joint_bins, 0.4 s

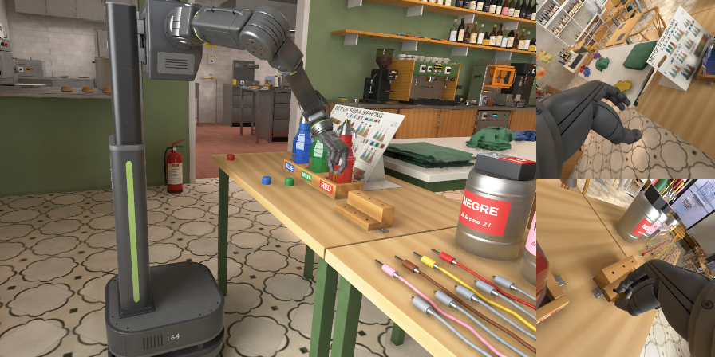R joints 82 71 -120 100 39 -68 123, 444 -480 864, 0 -1 -100, 34 -94 1, 6, tips 13 28 104, 20 45 105, 5 47 105, -8 33 49, -18 33 44. L joints 124 66 -110 98 102 -62 6, 543 299 1205, 0 -1 -100, -90 44 0, 44, tips 13 -11 104, 20 -68 106, 6 -67 105, -9 -34 56, -18 -33 50. Torso joints 792. Base. Camera -160 -1330 1123, 40 88 -28, 92 -40 5

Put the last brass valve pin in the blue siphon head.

145 127 129 183 117 105 113 0 128 128 128 128 128 128 128 128 128 127 129 127 128 129 127 128 128 128 128 128 128 128 140 128 128 128 128 128 128 128 128 128 128 128 128 128 128 128 128 128 128 128
